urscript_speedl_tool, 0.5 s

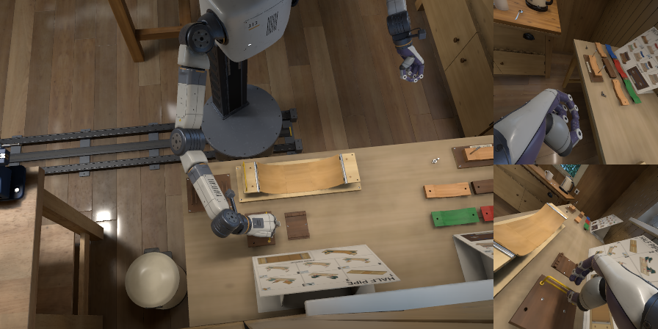R 86 1444 310, 20 98 3, 97 -20 10, 17, tips 15 31 125, 24 63 125, 7 62 125, -10 40 66, -21 39 60. L 612 1327 820, -17 62 -77, -91 -39 -12, 0, tips 17 -40 103, 22 -51 106, 6 -44 66, -10 -42 58, -21 -41 53. Base. Camera 1528, 1 94 35, 100 -1 0

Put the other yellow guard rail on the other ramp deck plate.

speedl(in_tool([0.001, -0.001, 0.049, -0.01, -0.01, 0.00]), a=5) # right
rq_move(211) # right
set_thumb([0.000, 0.000, 0.000]) # right
set_index([0.000, 0.000, 0.000]) # right
set_middle([0.000, 0.000, 0.000]) # right
set_ring([0.000, 0.000, 0.000]) # right
set_little([0.000, 0.000, 0.000]) # right
speedl(in_tool([0.000, 0.000, 0.000, 0.00, 0.00, 0.00]), a=5) # left
rq_move(255) # left
set_thumb([-0.001, 0.007, 0.005]) # left
set_index([-0.001, -0.007, 0.006]) # left
set_middle([0.000, -0.001, -0.008]) # left
set_ring([0.000, -0.002, -0.005]) # left
set_little([-0.001, -0.002, -0.004]) # left
set_base([0.000, 0.000, 0.000])
